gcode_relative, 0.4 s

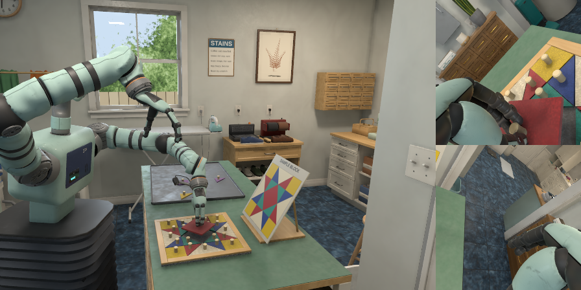R 499 -310 1286, 0 0 -100, 94 -34 0, 81, tips 13 -10 103, 18 89 104, 3 90 105. L 569 -114 948, 2 -10 -99, -33 94 -10, 7, tips 13 -28 104, 20 -49 106, 6 -46 106. Base. Camera 693 -1074 1447, -6 97 -23, 100 7 1

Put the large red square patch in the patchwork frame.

T2 G91 G1 X-0.3 Y-1.5 Z-16.8 A0.2 B-0.4 C1.0 S5.7
